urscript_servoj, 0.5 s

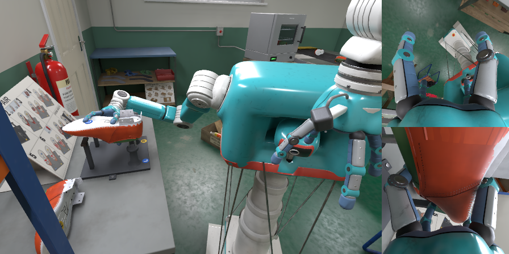R joints -40 18 80 105 -53 83 155, 93 -617 162, 98 15 -11, 18 -65 73, 118, tips 0 -69 121, 60 0 125, 0 62 125, -25 0 121. L joints 121 23 -70 82 -61 97 -2, 350 -56 326, 0 0 -100, 0 -100 0, 126, tips 0 73 123, 73 0 123, 0 -73 123, -73 0 123. Torso joints 411. Base. Camera 631 -230 535, -85 -13 -51, -16 99 2
servoj([-0.6941, 0.3103, 1.4043, 1.8361, -0.9223, 1.4410, 2.7127]) # right
rq_move(17) # right
set_thumb([0.000, -0.069, 0.121]) # right
set_index([0.060, 0.000, 0.125]) # right
set_middle([0.000, 0.062, 0.125]) # right
set_ring([-0.025, 0.000, 0.121]) # right
servoj([2.1100, 0.4009, -1.2187, 1.4270, -1.0722, 1.6964, -0.0321]) # left
rq_move(0) # left
set_thumb([0.000, 0.073, 0.123]) # left
set_index([0.073, 0.000, 0.123]) # left
set_middle([0.000, -0.073, 0.123]) # left
set_ring([-0.073, 0.000, 0.123]) # left
set_torso([0.411])
set_base([0.000, 0.000, 0.0000])

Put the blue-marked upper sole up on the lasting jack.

servoj([-0.6877, 0.2964, 1.3868, 1.8185, -0.9321, 1.4481, 2.6837]) # right
rq_move(48) # right
set_thumb([0.002, -0.035, 0.126]) # right
set_index([0.005, -0.001, 0.114]) # right
set_middle([0.010, 0.026, 0.125]) # right
set_ring([-0.006, -0.001, 0.114]) # right
servoj([2.1096, 0.4018, -1.2186, 1.4284, -1.0722, 1.6962, -0.0318]) # left
